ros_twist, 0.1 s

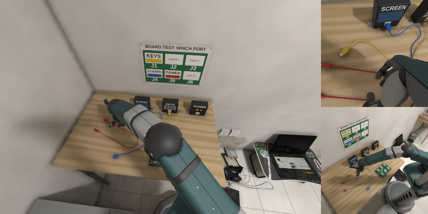R 163 690 89, -53 38 -76, 76 -18 -62, 22, tips 16 21 106, 16 73 108, 6 43 74. Base. Head 38 51. Camera 0 220 783, 50 39 -77, 61 -79 0

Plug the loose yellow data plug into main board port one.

twist: {linear: {x: 0.151, y: 0.114, z: -0.062}, angular: {x: 0.64, y: -0.64, z: 1.18}}
gripper: {position: 0.022}
thumb: {thumb_x: 0.000, thumb_y: 0.000, thumb_z: 0.000}
index: {index_x: 0.000, index_y: 0.000, index_z: 0.000}
middle: {middle_x: 0.000, middle_y: 0.000, middle_z: 0.000}
cmd_vel: {linear: {x: 0.000, y: 0.000}, angular: {z: 0.00}}
head: {pan: 0.00, tilt: 0.00}
